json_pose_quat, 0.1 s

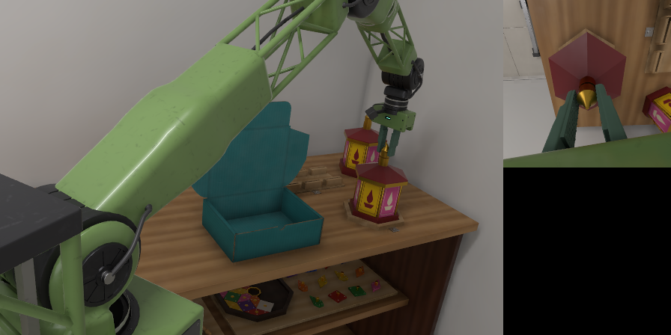R 1063 -149 200, 0 0 -100, 35 93 0, 26. Base. Camera -297 -432 681, 82 43 -39, 50 -86 9
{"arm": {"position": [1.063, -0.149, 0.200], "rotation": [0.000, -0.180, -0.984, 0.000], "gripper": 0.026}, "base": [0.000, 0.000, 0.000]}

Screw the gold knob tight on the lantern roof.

{"arm": {"rotation": [0.000, -0.181, -0.983, 0.000], "gripper": 0.021}}
